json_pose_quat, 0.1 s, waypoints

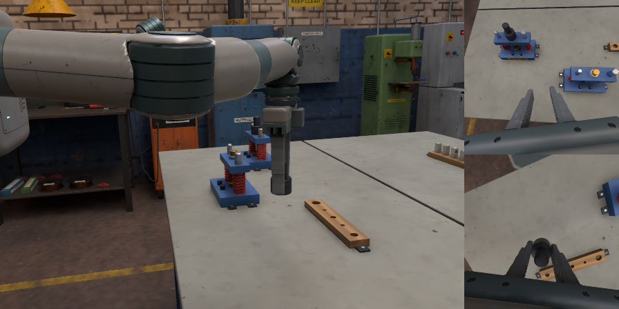R 669 -207 135, 0 0 -100, 50 87 0, 42. L 556 309 240, 44 7 -90, 17 -99 1, 38. Base. Camera 406 -967 398, 20 95 -24, 98 -22 -3
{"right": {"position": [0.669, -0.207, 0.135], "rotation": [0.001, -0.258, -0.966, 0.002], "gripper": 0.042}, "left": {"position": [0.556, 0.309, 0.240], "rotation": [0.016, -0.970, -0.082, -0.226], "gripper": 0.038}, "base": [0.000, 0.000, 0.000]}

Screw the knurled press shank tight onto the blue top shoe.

{"right": {"position": [0.662, -0.103, 0.155], "rotation": [0.004, -0.089, -0.996, -0.001], "gripper": 0.032}, "left": {"position": [0.551, 0.380, 0.238], "rotation": [0.033, -0.966, -0.141, -0.214]}}
